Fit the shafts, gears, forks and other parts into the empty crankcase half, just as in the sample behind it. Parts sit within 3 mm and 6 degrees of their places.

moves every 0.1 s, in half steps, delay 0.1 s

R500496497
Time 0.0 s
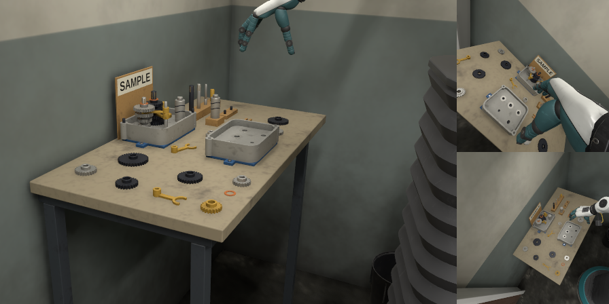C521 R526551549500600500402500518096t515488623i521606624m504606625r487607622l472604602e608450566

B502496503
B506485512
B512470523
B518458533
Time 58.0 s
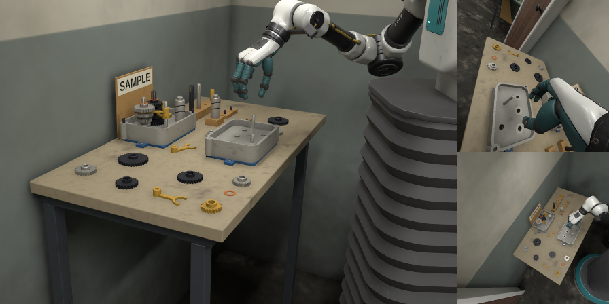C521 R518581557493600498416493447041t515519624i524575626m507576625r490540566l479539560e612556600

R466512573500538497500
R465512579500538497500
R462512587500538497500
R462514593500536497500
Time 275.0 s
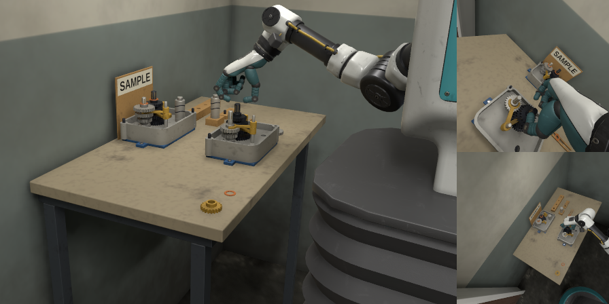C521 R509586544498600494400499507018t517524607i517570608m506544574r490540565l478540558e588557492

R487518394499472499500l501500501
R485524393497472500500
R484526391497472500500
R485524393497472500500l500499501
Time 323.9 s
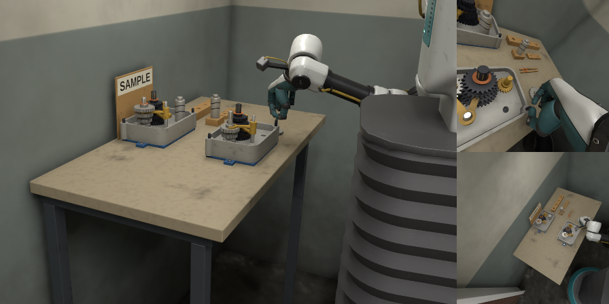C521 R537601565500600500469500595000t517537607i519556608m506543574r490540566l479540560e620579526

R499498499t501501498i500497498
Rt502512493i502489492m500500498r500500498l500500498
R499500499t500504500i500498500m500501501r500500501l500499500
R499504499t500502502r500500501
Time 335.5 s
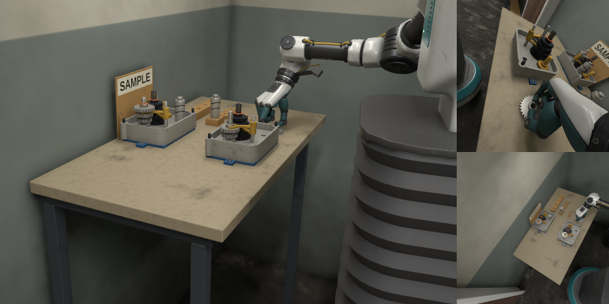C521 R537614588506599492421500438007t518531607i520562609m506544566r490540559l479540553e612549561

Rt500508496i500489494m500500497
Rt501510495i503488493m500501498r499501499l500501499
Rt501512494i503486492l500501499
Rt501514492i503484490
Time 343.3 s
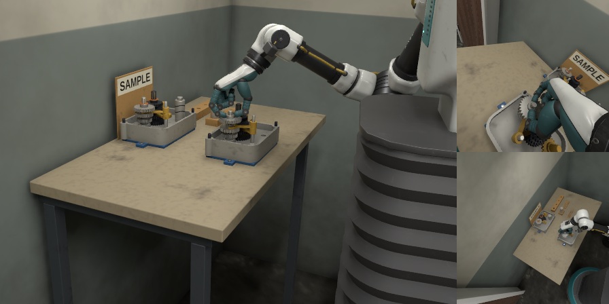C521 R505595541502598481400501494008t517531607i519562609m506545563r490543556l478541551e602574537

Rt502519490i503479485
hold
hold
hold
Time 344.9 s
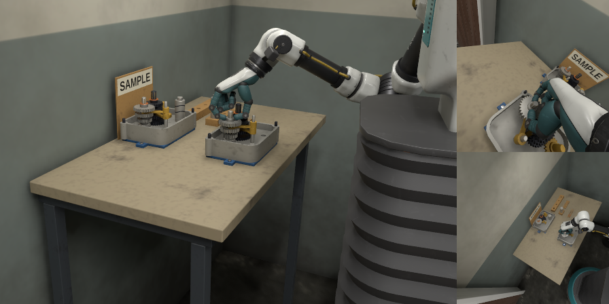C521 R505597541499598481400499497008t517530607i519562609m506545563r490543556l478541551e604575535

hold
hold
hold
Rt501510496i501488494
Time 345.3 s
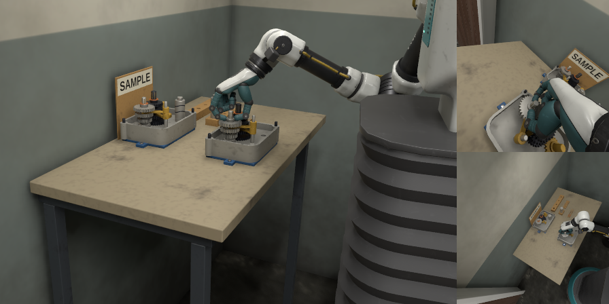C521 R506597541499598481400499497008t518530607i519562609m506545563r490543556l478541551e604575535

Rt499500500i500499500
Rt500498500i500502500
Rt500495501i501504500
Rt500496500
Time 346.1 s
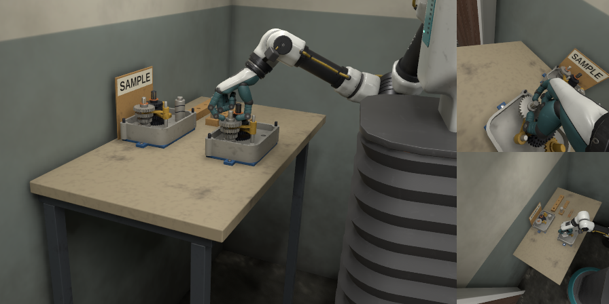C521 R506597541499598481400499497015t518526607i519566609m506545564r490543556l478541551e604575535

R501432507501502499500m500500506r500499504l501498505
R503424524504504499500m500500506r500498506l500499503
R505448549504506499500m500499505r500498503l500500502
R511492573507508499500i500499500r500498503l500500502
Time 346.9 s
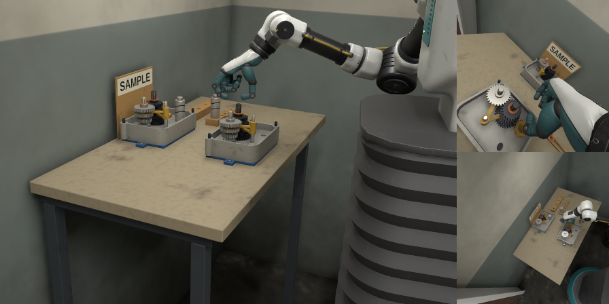C521 R508591566499599489400500508019t517523606i517571608m506543574r490540566l479539559e609561552

R511542591510512499500l500500501
R511542591511512498500
R512544589511510498500
R512548586510510499500
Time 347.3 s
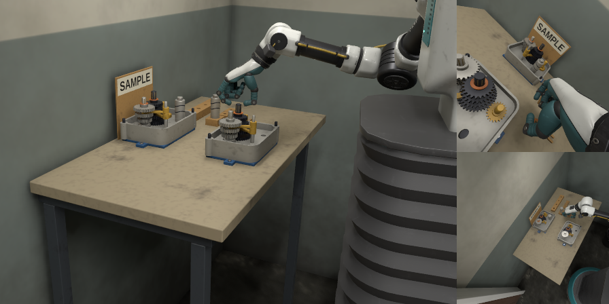C521 R511601586500600496401501516019t517523606i517571608m506543574r490540566l479539560e608559553

R510552571508510501500
R506552543506506500500
R502540517
R501518501503502500500
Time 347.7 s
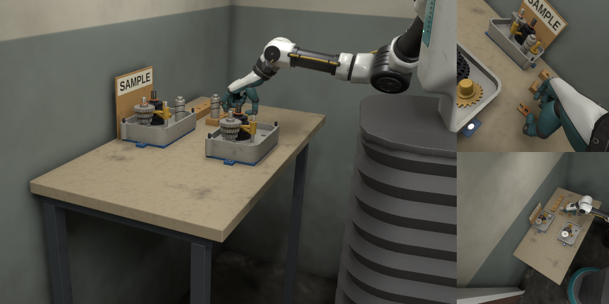C521 R512612597500600499402500520019t517523606i517571608m506543574r490540566l479539560e604562551

hold
hold
hold
hold
hold
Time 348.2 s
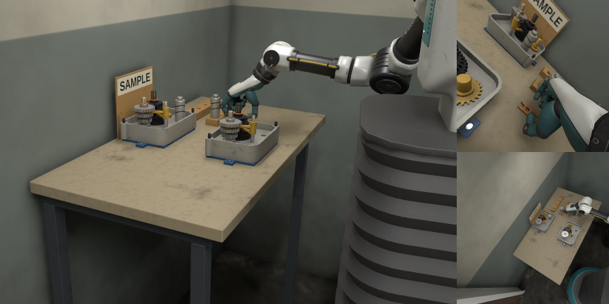C521 R512612597500600500402500521019t517523606i517571608m506543574r490540566l479539560e604562550

hold
R500510500500498500500
R500524500
R500524500
R500514500
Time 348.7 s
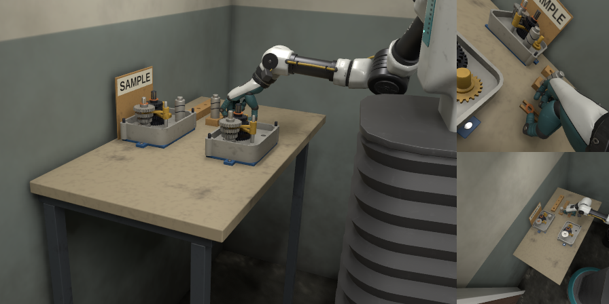C521 R512616597500600500402500520019t517523606i517571608m506543574r490540566l479539560e602564549

R500506497
hold
hold
hold
R501498499t501505500i501495500
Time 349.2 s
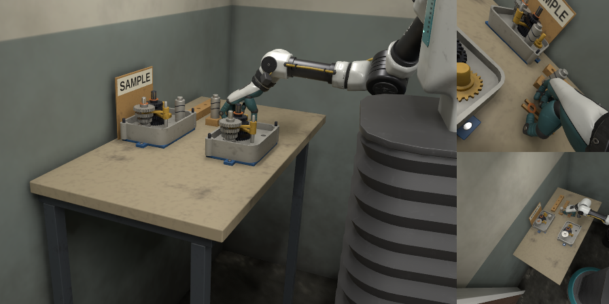C521 R512617597500600500402500520019t517523606i517571608m506543574r490540566l479539560e602564548

hold
Rt500504500i500495500
Rt500502500i501495500
Rt499497500i500495500
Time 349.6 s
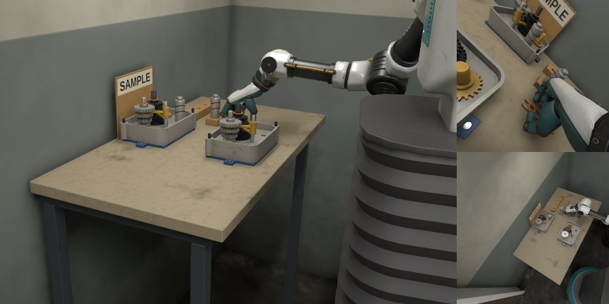C521 R512618597500600500402500520012t517527607i517565608m506543574r490540566l479539560e602564548

Ri501495500
Ri500495500
Ri501495500
Ri501495500
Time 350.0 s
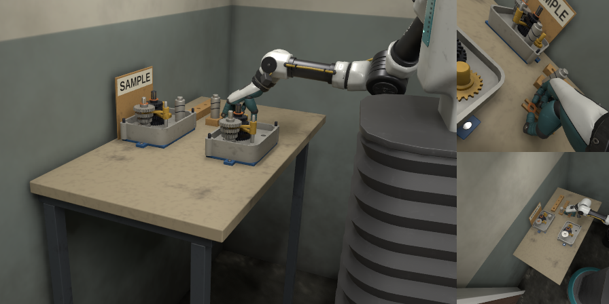C521 R512618597500600500402500520012t517524606i518559609m506543574r490540566l479539560e602564548

Rt500501500i500499499
Rt500503499i500497497m500500499r500500499l500500499
Rt501505499i501496497m500500497r500500497l501500497
Rt501503499i501497498
Ri501496498m500500497r500500497
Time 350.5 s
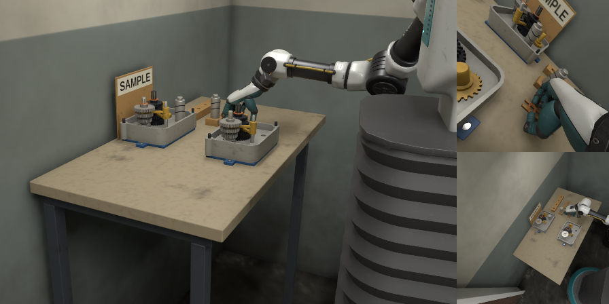C521 R512618597500600500402500520009t517527606i518559608m506543572r490540564l479539558e602564548

Rt499500499i500496498m500500497r500500497l500500498
R500494497m500500497l500501498
R501488499r500501498
R503482497t500501500
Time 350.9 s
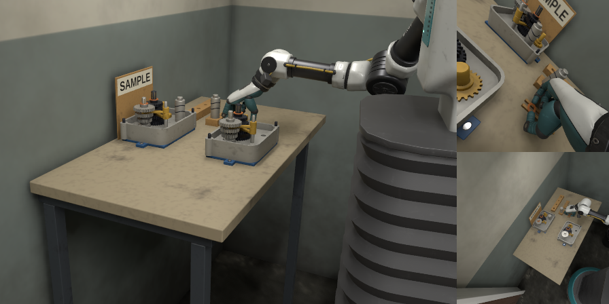C521 R512618597500600500402500520009t517527606i518559608m507543569r490540561l479539555e602564548

R503478497
R502476496
R500476497t500502499
R500482497
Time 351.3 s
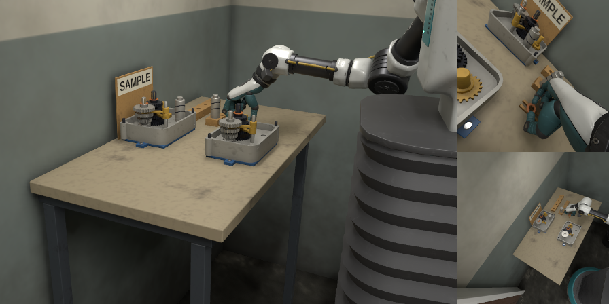C521 R512614597500600500402500520009t517526607i518558608m507543568r490541560l479540555e603563550

hold
R500494497
hold
hold
R499470493
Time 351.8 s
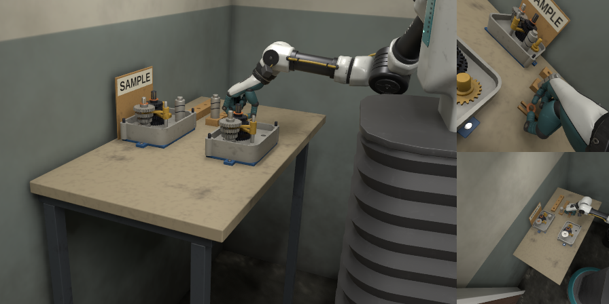C521 R512612597500600500402500520009t517527607i518558608m507543568r490541560l479540555e604562550

R498444486501500501500
R497426463505500503500
R492424440507500505500
R489432421511500506500
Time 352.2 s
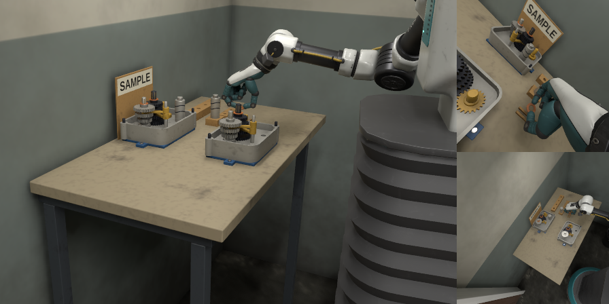C521 R511599590498600503402497521009t517527607i518558608m507543568r490541560l479540555e609559553

R487442410511500506500
R485454404509498508500t500503498m500501499r499501499
R485460401511498509500i501496499m500501498l500501499
R485466401512500508500m500500497r500501498l500501498
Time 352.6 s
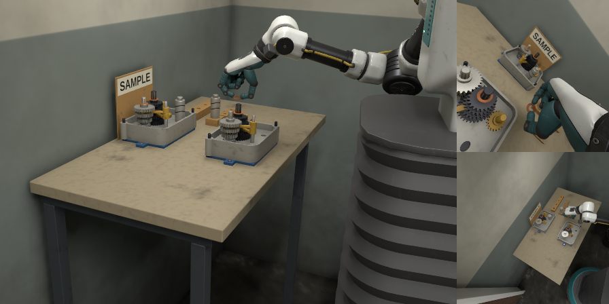C521 R508589571492599511402490519009t517527607i518558608m507544567r490541560l479540555e611566547

R485468401512500508500t500503498i501495498m500500497r500501498
R482470398512500508500m500500497r500501497l500501498
R482478401512500508500m500501498l500501498
R486498421510500505500r500501498
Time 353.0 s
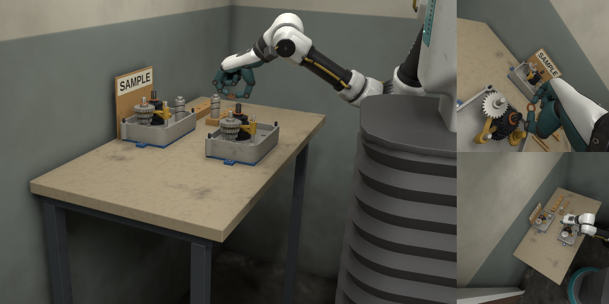C521 R504584551486597520403482519009t517528607i518559609m507544564r490542557l478542552e600582522

R493514447507500505500
R497514473t500501498i501496498
Rt500500498m500500502r500499501l501499501
Rm500499503r500499503l501499502
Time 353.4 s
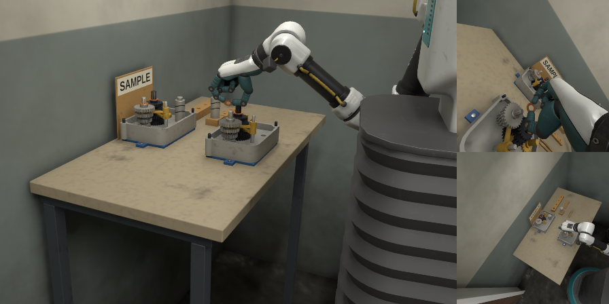C521 R503586544484596523404480518009t517527606i519558608m507545564r490543556l478542551e598586509

Ri500497499m500499503l501499503
Rm500499502
hold
hold
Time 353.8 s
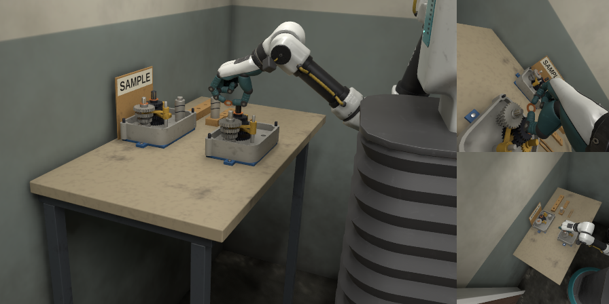C521 R503586545484596523404480518009t517527606i518558609m507544567r490542559l479541554e598586509

hold
R508508485m500500501r500499501
R513518472499500499500
R511516477
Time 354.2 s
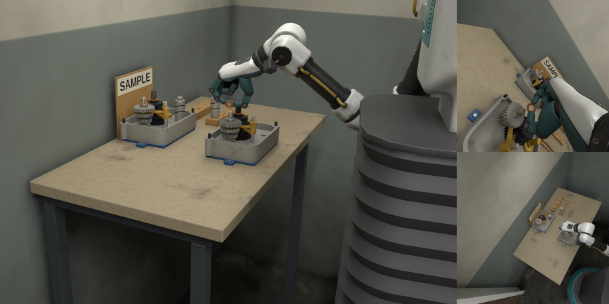C521 R504588542485596523404480518009t517527606i518558609m507543568r490541560l479541554e599587505

R504508489
R499504499
R499504501499500499500
R497502503488500492500
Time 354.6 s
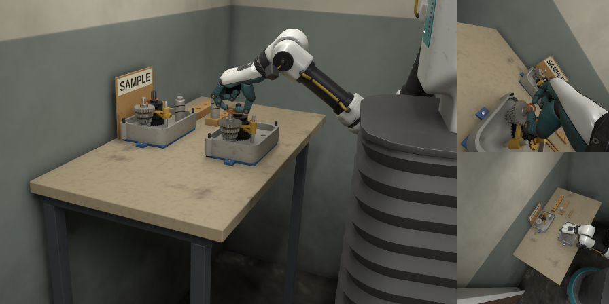C521 R505590541485596522404481518009t517527606i518558609m507544568r490541560l479541554e600587504

R497502503475500484500
R499502501470500481500
R500502500471500480500
R500500500481500487500
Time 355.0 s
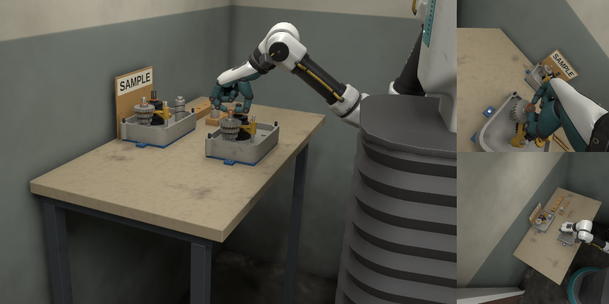C521 R505592541497600503402497520009t517527606i518558609m507544568r490541560l479541554e595584516

hold
R502496496499500499500
hold
R500496497
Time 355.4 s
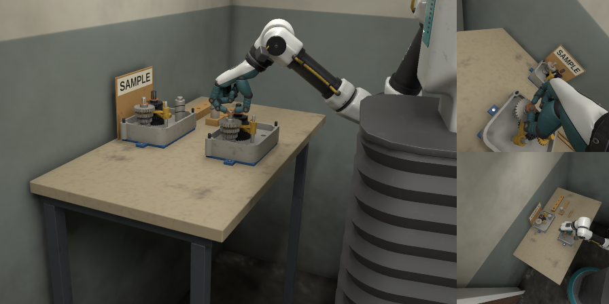C521 R505592541500600500402500520009t517527606i518558609m507544568r490541560l479541554e595583518

hold
hold
R499506499
R500514500
R501514499
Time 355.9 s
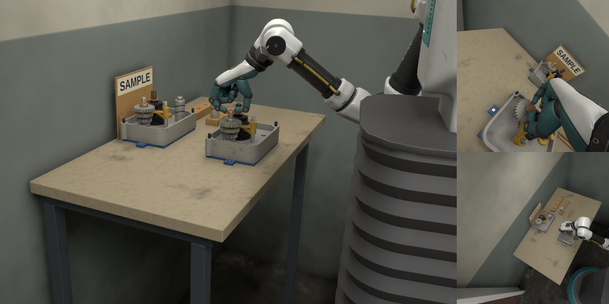C521 R505593541500600500402500520009t517527606i518558609m507544568r490541560l479541554e595583517

R501510499
hold
hold
Rt500501500i501496498
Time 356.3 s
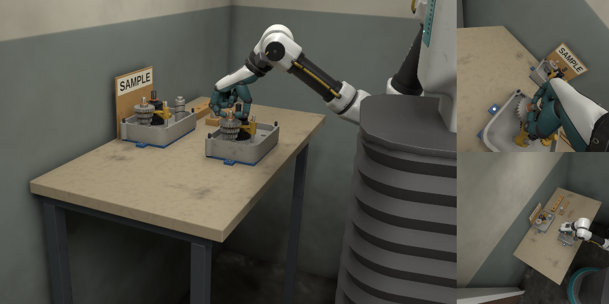C521 R505595541500600500402500520009t517527606i518558609m507544568r490541560l479541554e596584517

hold
hold
Ri500498499
R500496497t500500499i499500500
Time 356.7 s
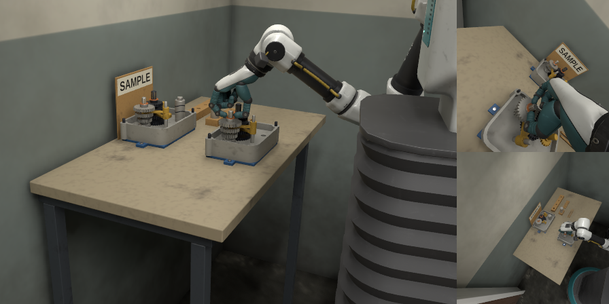C521 R505595541500600500402500520009t517527607i519558608m507544568r490541560l479541554e596584517

Rt500498499i500503500
Rt499495501i499505500
Rt499496500i499507500m500500501r500500501
Rt500501500i499507499m500500503r500500502l500499502
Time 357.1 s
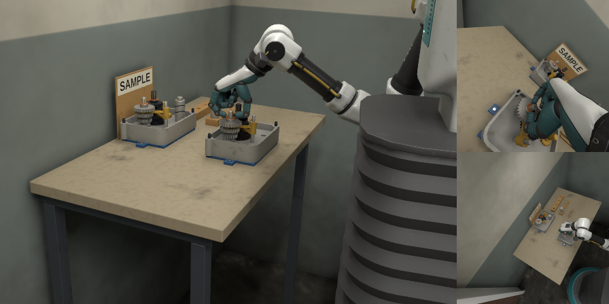C521 R505595541500600500402500520014t517523607i518562608m507544568r490541560l479541554e596584517

Rt501504499m500500505r500499504l500499504
Rt501504500r500499504l500499504
Rm500500503r500500502
Rr500500502
